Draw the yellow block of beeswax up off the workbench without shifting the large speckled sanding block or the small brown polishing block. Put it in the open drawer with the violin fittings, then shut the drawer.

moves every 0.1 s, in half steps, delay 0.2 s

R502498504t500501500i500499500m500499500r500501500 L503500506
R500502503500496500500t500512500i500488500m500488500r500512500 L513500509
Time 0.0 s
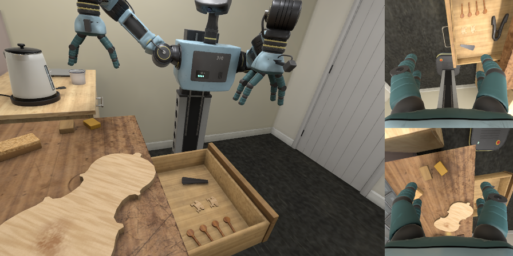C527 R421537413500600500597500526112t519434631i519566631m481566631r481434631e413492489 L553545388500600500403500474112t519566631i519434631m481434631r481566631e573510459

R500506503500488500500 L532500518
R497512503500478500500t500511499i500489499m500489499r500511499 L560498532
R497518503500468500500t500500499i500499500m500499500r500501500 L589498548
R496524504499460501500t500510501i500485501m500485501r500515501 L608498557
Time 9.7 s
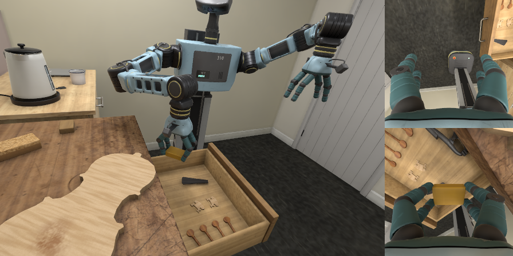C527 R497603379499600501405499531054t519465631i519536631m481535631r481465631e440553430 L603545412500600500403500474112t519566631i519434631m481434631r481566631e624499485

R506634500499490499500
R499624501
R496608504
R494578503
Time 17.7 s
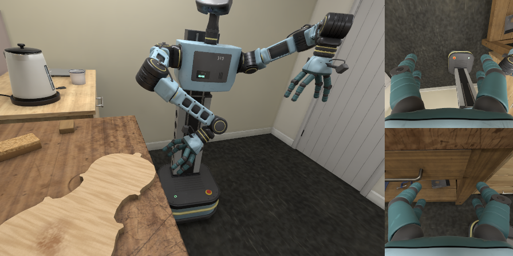C527 R491618398428562468460500592099t518443631i519558631m481557631r481443631e465544423 L603545412500600500403500474112t519566631i519434631m481434631r481566631e624500485

hold
hold
hold
hold
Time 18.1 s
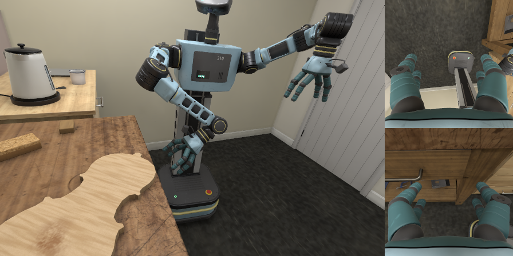C527 R491618398428562468460500592099t518443631i519558631m481557631r481443631e466544423 L603545412500600500403500474112t519566631i519434631m481434631r481566631e624500485

hold
hold
hold
hold
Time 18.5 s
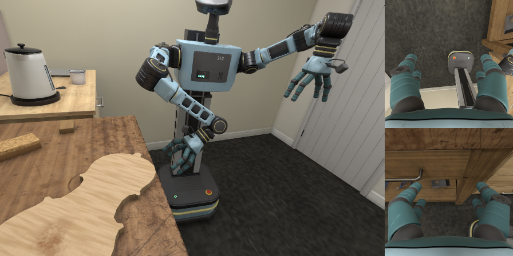C527 R491618398428562468460500592099t518443631i519558631m481557631r481443631e466544423 L603545412500600500403500474112t519566631i519434631m481434631r481566631e624500485

hold
hold
hold
hold
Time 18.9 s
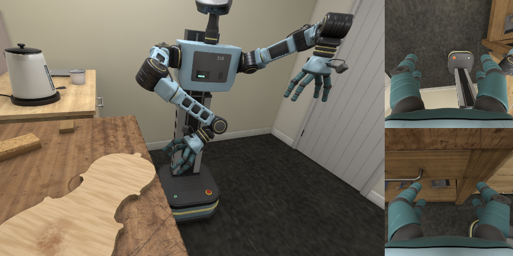C527 R491618398428562468460500592099t518443631i519558631m481557631r481443631e466544423 L603545412500600500403500474112t519566631i519434631m481434631r481566631e624500485

done
